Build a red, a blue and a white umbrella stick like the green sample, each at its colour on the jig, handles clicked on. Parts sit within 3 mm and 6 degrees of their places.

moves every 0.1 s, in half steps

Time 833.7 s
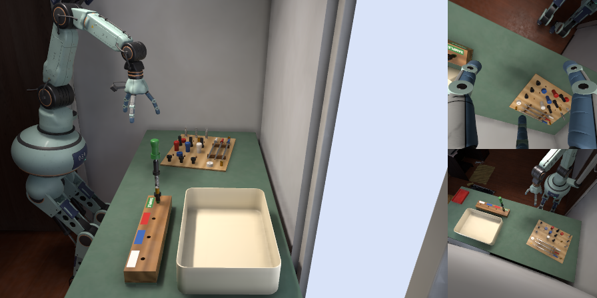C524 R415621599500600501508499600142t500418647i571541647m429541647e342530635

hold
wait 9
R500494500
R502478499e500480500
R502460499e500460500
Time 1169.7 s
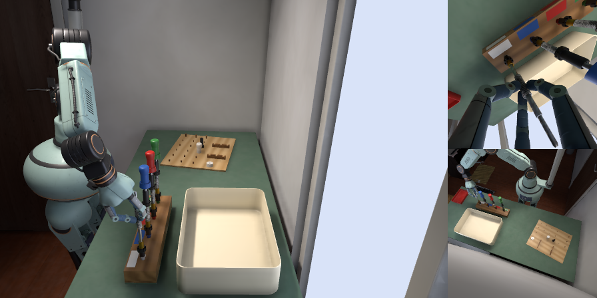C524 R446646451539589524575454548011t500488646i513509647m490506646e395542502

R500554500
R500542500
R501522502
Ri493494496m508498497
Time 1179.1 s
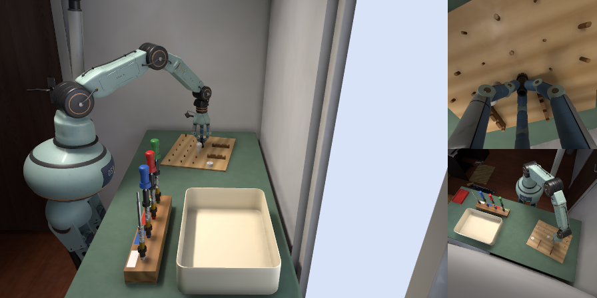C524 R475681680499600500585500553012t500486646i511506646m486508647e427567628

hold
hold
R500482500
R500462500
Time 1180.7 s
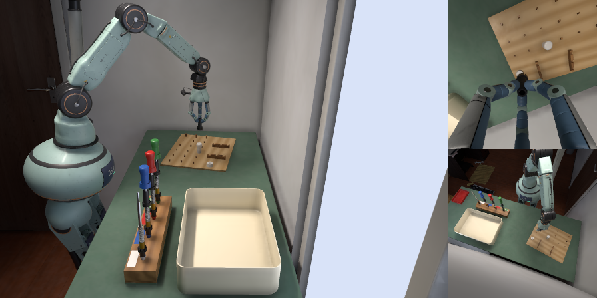C524 R476638633500600501585499553012t500487646i511507646m486508646e415527597

R496474394
R496474394498500501500
R497476391
R496478394
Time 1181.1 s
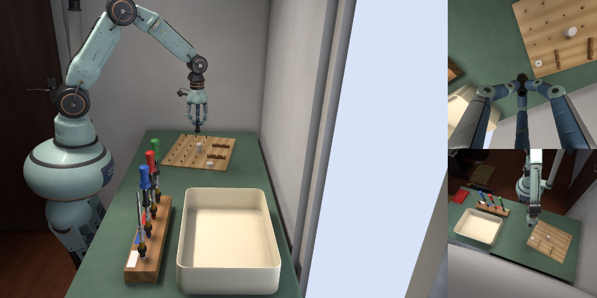C524 R475632609501600501585499553012t500487646i511507646m486508646e409520585

R496476394
R496476394
R496478394
R495478392
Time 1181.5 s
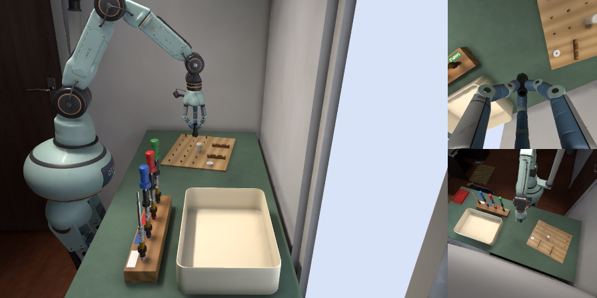C524 R474627586501600501585499553012t500487646i511507646m486508646e404515575

R495478392
R495478392
R496480394
R496480394
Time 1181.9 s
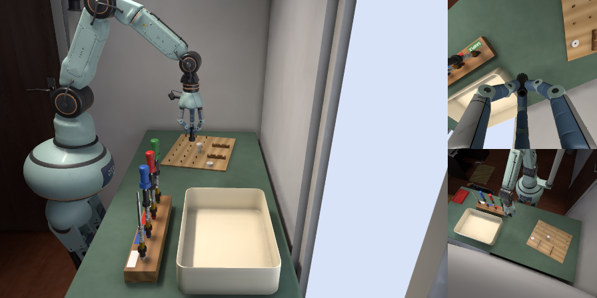C524 R473623565501600501585499553012t500487646i511507646m486508646e400513568

R496480394
R495482392
R493482391
R494484390
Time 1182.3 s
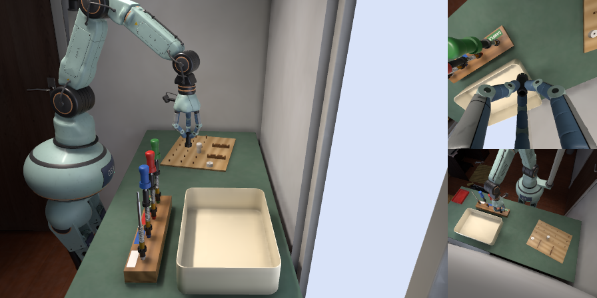C524 R472618538501600501585499553012t500487646i511507646m486508646e399513561

R493484393
R493484393
R490486394
R487488393
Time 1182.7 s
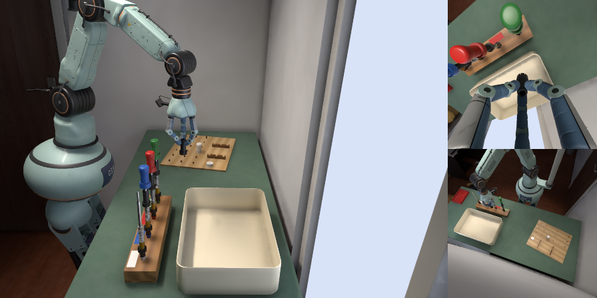C524 R471615517501600501585499553012t500487646i511507646m486508646e400515553

R483488393
R479488394
R476490393
R473490395
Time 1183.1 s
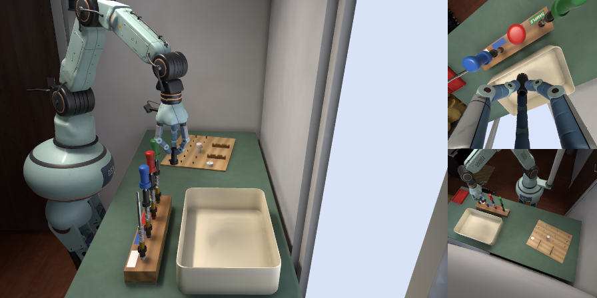C524 R465612490501600501585499553012t500487646i511507646m486508646e402518543

R469490396498500501500
R466490399
R462492401
R458494402
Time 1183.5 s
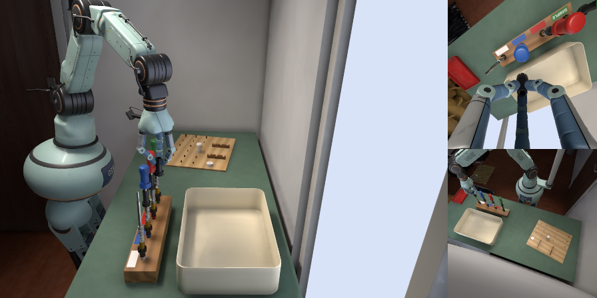C524 R458610468501600501585499553012t500487646i511507646m486508646e402523532

R459494409
R463494420i490495495m512493493
R471496438
R479498459
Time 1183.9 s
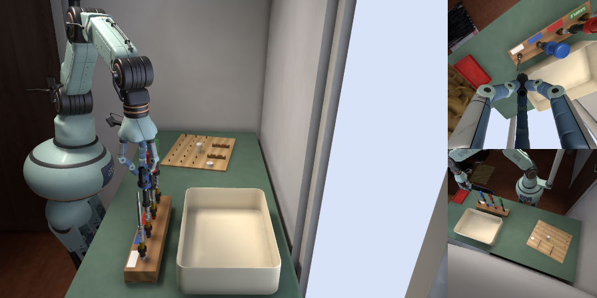C524 R450609452501600500585499553012t500487646i511506646m486508646e401528522

R489498478
R498500494
hold
hold
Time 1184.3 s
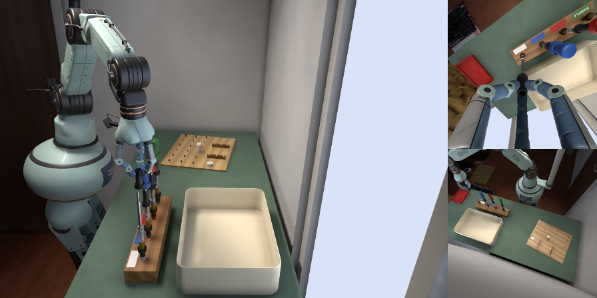C524 R450609450501600500585499553012t500487646i511506646m486508646e401529520

R497504503499500503500
R493510505
R492512507
R491512506
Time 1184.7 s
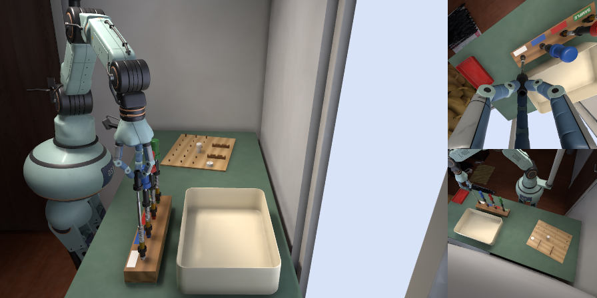C524 R448611451500600500585500553012t500487646i511506646m486508646e400528521

R495516504
R498520501
R500526500
R500532500
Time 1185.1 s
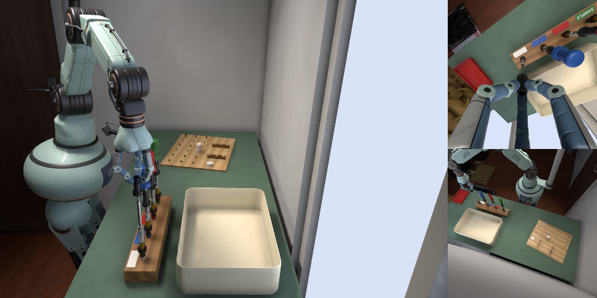C524 R448616452500600500585501553012t500487646i511506646m486508646e400529521

R500538500
R500542500
R500546500
R500552500
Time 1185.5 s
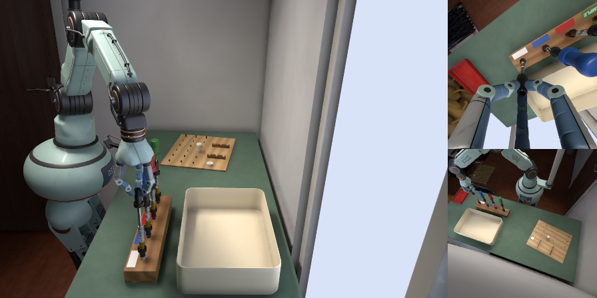C524 R448626452500600500585501553012t500487646i511506646m486508646e402531519

R500558500
R500562500
R500554500
R500542500
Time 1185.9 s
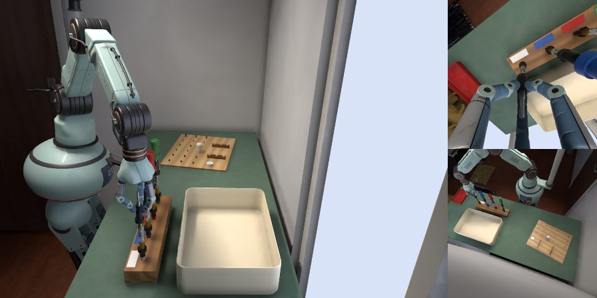C524 R448638452500600500585501553012t500487646i511506646m486508646e404535516

R500520500
hold
R500500500
hold
Rt499506498i493497497m509495496
Rt500502499i497499499m503498499
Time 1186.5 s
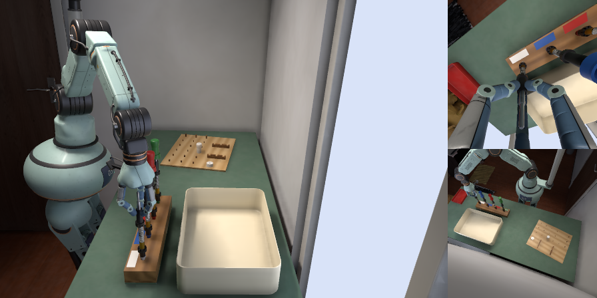C524 R448640452500600500585501553012t500487646i511507646m487508646e405536515

Rt500499500i501500500m499500500
Rt500497500i503501500m497501500
Rt500495500i504503500m496502500
Rt500483500i515509500m486508500
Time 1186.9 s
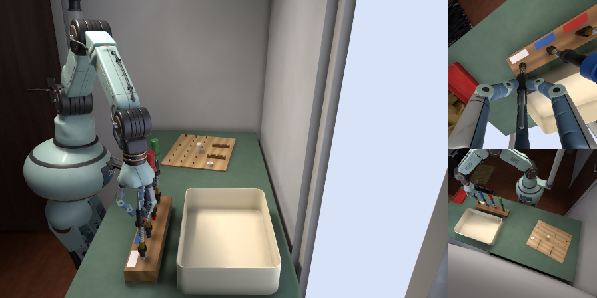C524 R448640452500600499585501553017t500484646i513507647m484509646e405536515

Rt500486500i513508500m489507500
Rm492505500
Ri504502500m498502500
hold
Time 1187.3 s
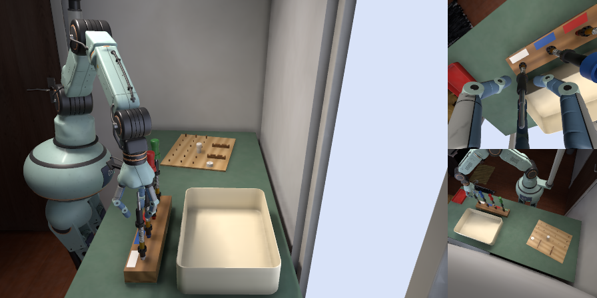C524 R448640452500600499585501553045t500470646i526515647m474515647e405536515

R500498500
R500482500
R500464500
R499440503
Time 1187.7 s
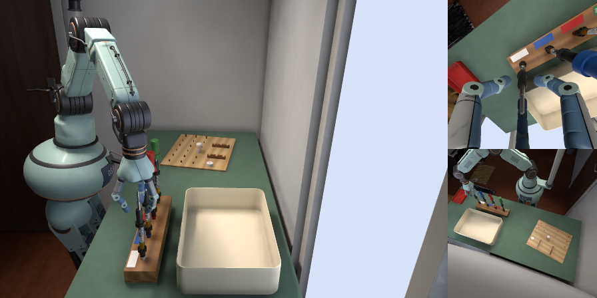C524 R448635452500600499585501553045t500470646i526515647m474515647e404534516

R501422504
R510412520
R522414539
R534424562
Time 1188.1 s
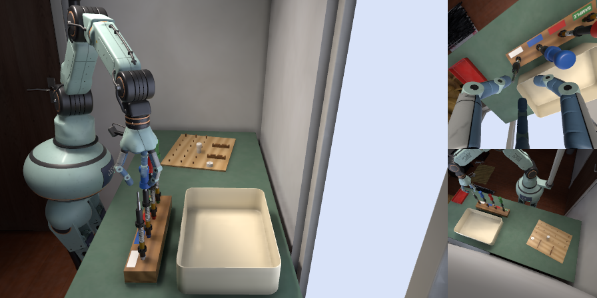C524 R451616458500600499585501553045t500470646i526515647m474515647e401527523

R540442577502500499500
R540460588
R539474596
R536494600
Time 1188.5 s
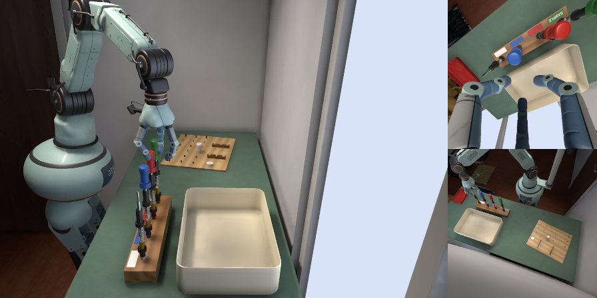C524 R460608478500600499585500553045t500470646i526515647m474515647e400520535

R535508602
R532518601
R529522603
R528522601
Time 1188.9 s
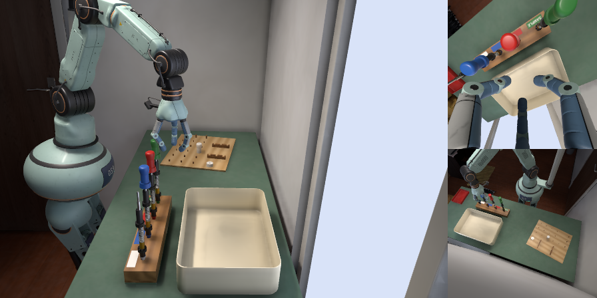C524 R465611498500600499585500553045t500470646i526515647m474515647e400517546

R530522602
R530524602
R530526602
R528528601
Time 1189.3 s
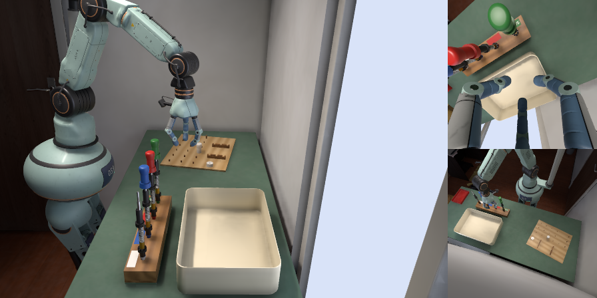C524 R472617524500600499585501552045t500470646i526515647m474515647e401515554

R525532600
R525536600
R523540599
R522542597
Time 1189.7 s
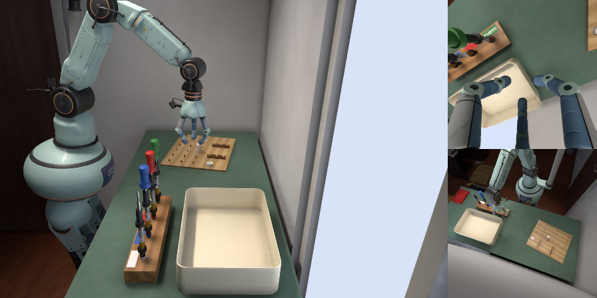C524 R478626546500600499585501552045t500470646i526515647m474515647e405516560

R521546595
R518550594
R516552593
R516556593
